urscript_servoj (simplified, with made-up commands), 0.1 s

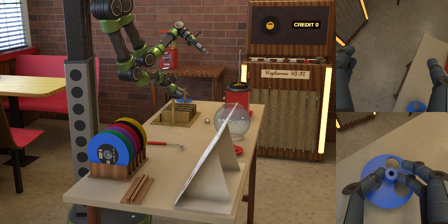R joints -61 19 63 13 -32 87, 456 327 48, 76 25 -60, 49 -83 27, 20, tips 0 -19 148, 12 24 147, -12 12 145. L joints 44 22 104 61 -103 64, 599 503 312, 74 10 -67, 14 -99 0, 126, tips 0 74 145, 12 -72 147, -12 -72 147. Torso joints 688. Base. Camera 420 -2177 690, -3 96 -28, 100 2 -2
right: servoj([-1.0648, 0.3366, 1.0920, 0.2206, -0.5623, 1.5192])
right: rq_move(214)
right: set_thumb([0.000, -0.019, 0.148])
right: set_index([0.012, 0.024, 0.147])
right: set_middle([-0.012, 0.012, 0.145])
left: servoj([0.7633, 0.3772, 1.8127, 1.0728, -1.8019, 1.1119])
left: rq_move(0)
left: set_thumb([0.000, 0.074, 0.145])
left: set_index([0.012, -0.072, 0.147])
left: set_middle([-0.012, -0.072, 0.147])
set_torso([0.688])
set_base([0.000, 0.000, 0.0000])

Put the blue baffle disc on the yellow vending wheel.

right: servoj([-1.0085, 0.2935, 1.3061, 0.2704, -0.7466, 1.4543])
right: rq_move(245)
right: set_thumb([0.000, -0.014, 0.146])
right: set_index([0.012, 0.025, 0.147])
right: set_middle([-0.012, 0.003, 0.141])
left: set_thumb([0.000, 0.073, 0.145])
set_base([0.000, 0.000, -0.0002])
